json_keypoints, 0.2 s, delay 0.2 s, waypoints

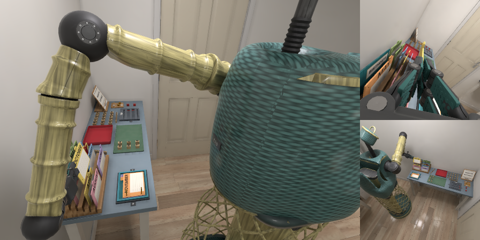R 682 -141 1060, -1 -98 -19, -96 -4 27, 3. Base. Camera 441 429 1596, -23 -84 -50, -97 21 8
{"arm": {"points": [683.8, -23.5, 1082.1, 693.3, -140.9, 1056.5, 671.4, -141.8, 1062.6]}, "base": [0.0, 0.0, 0.000]}

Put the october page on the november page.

{"arm": {"points": [661.9, -29.6, 1057.9, 663.3, -147.0, 1031.4, 646.4, -147.9, 1042.1]}, "base": [0.1, 0.0, 0.001]}
